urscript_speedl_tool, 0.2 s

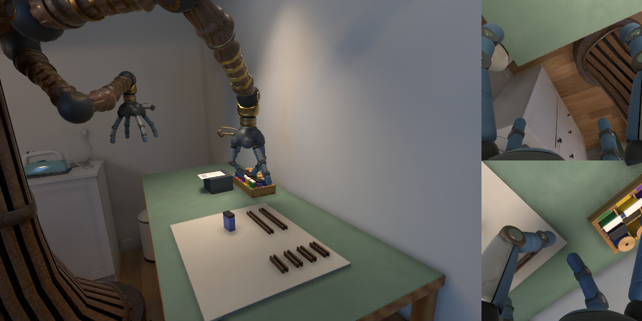R 14 269 918, -5 100 9, 90 0 44, 32, tips 0 -26 179, 142 0 161, 0 26 179, -145 0 158. L -550 157 1276, 0 100 0, 70 0 -71, 195, tips 0 110 179, 110 0 179, 0 -110 179, -110 0 179. Base. Camera 409, -1 24 97, 100 5 0

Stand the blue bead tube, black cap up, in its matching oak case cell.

speedl(in_tool([-0.163, -0.171, -0.017, 0.03, -0.02, -0.15]), a=5) # right
rq_move(213) # right
set_thumb([0.000, 0.000, 0.000]) # right
set_index([0.005, 0.000, -0.009]) # right
set_middle([0.000, 0.000, 0.000]) # right
set_ring([0.000, 0.000, 0.000]) # right
speedl(in_tool([0.000, 0.000, 0.000, 0.00, 0.00, 0.00]), a=5) # left
rq_move(0) # left
set_thumb([0.000, 0.000, 0.000]) # left
set_index([0.000, 0.000, 0.000]) # left
set_middle([0.000, 0.000, 0.000]) # left
set_ring([0.000, 0.000, 0.000]) # left
set_base([0.000, 0.000, 0.00])
